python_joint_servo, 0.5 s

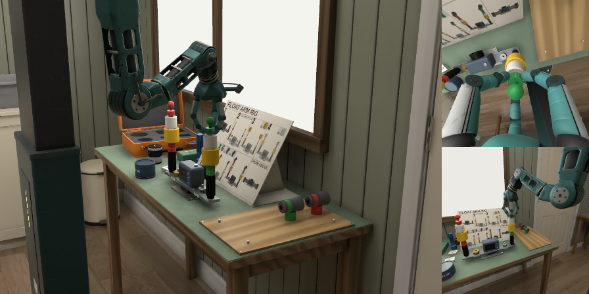R joints -14 -2 122 18 -84 155, 387 115 250, 0 0 -100, -73 -69 0, 25, tips 0 -21 151, 19 11 151, -17 10 152. Torso joints 836. Base. Camera -346 -1297 635, 46 85 -27, 88 -48 0
arm.servo_j([-0.252, -0.042, 2.137, 0.318, -1.469, 2.707])
arm.gripper.move(0.025)
arm.move_thumb(0.000, -0.021, 0.151)
arm.move_index(0.019, 0.011, 0.151)
arm.move_middle(-0.017, 0.010, 0.152)
torso.move(0.836)
base.move(0.000, 0.000, 0.000)

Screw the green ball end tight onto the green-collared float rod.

arm.servo_j([-0.144, 0.106, 1.961, 0.748, -1.920, 1.934])
arm.gripper.move(0.011)
arm.move_thumb(0.000, -0.015, 0.149)
arm.move_index(0.009, 0.006, 0.147)
arm.move_middle(-0.007, 0.004, 0.147)
